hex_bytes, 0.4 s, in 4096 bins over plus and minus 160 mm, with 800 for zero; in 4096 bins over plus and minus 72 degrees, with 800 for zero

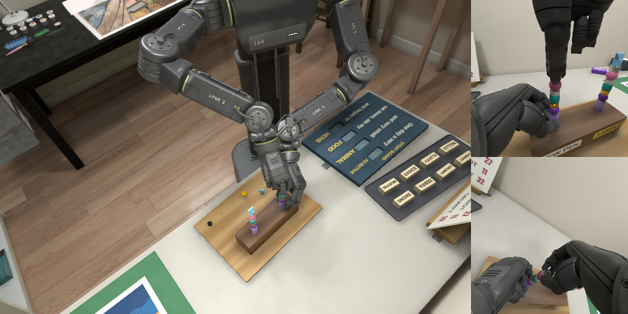R 27 740 493, 0 100 1, 32 1 -95, 6, tips 13 31 103, 20 49 104, 4 49 104, -8 34 49, -18 34 44. L 30 825 493, -47 74 -48, -67 5 74, 11, tips 12 -27 104, 20 -51 105, 5 -50 104, -9 -36 47, -18 -35 43. Base. Camera 906, -10 77 63, 99 13 0

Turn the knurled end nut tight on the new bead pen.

8118028027FB804CECFFF7F680480F80080080080080080080480C7F87FD80C7F9800800800800800800FFF800800800800800800800800800800800800800800800800800800
